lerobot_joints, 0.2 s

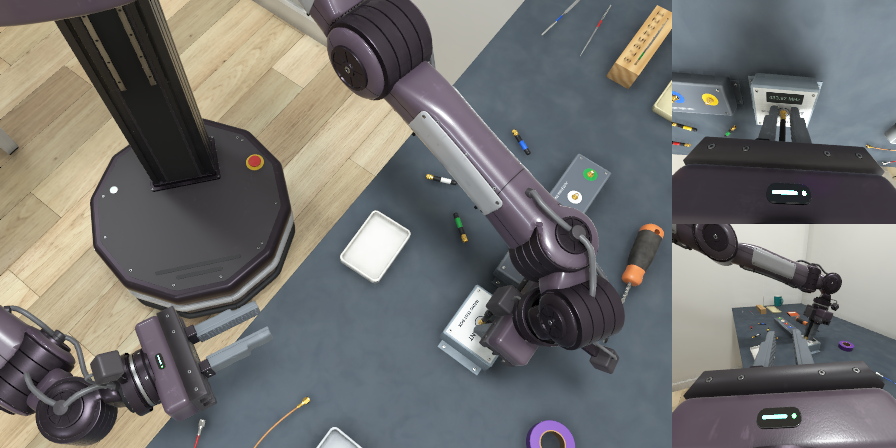R joints 69 6 -109 44 29 62 -98, 554 169 195, -25 97 0, 96 25 12, 24. L joints 62 26 18 13 -24 -94 -148, 587 474 52, -22 -17 -96, 63 -78 0, 17. Torso joints 753. Camera 736 222 869, -38 9 -92, 22 98 0
{"right_j1.pos": 69.2, "right_j2.pos": 5.7, "right_j3.pos": -109.2, "right_j4.pos": 44.3, "right_j5.pos": 28.9, "right_j6.pos": 62.5, "right_j7.pos": -97.9, "right_grip.pos": 22, "left_j1.pos": 62.3, "left_j2.pos": 26.3, "left_j3.pos": 17.6, "left_j4.pos": 12.9, "left_j5.pos": -23.8, "left_j6.pos": -94.3, "left_j7.pos": -147.6, "left_grip.pos": 16, "t1.pos": 752.8}

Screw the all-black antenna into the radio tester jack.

{"right_j1.pos": 69.3, "right_j2.pos": 5.8, "right_j3.pos": -109.3, "right_j4.pos": 44.6, "right_j5.pos": 28.9, "right_j6.pos": 62.3, "right_j7.pos": -97.9, "right_grip.pos": 22, "left_j1.pos": 55.8, "left_j2.pos": 24.3, "left_j3.pos": 26.0, "left_j4.pos": 23.9, "left_j5.pos": -22.3, "left_j6.pos": -98.3, "left_j7.pos": -136.5, "left_grip.pos": 16, "t1.pos": 752.4}
